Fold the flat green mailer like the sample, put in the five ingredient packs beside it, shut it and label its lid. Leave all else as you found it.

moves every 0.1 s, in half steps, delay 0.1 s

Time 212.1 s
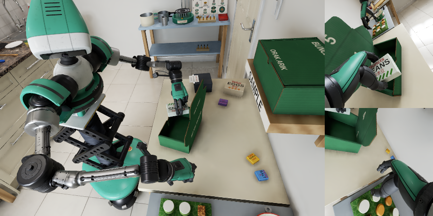C544 R496659326499600500586500552062t515508625i523585625m506585625r490540566l479539559e393614312 L498662415500599490497510599070t515496624i523412625m506412625r490458556l478458551e453642503

L498498402500554500500
L499498413500546500500
L500498439498532498500
L500498468498518498500
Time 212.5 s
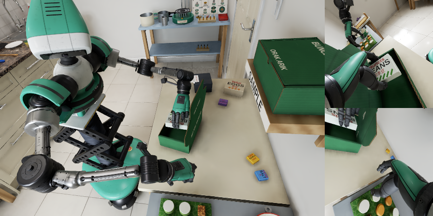C544 R496659326499600500586500552062t515508625i523585625m506585625r490540566l479539559e393614312 L498662396496599491532510594069t515496624i523412625m506412625r490458556l478458551e457635483

L501498490
hold
hold
L500498500500500500500
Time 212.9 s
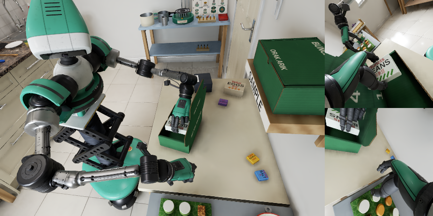C544 R496659326499600500585500552062t515508625i523585625m506585625r490540566l479539559e393614312 L498662392496599490539511591069t515496624i523412625m506412625r490458556l478458551e457633477

hold
L498498500
hold
L500504502
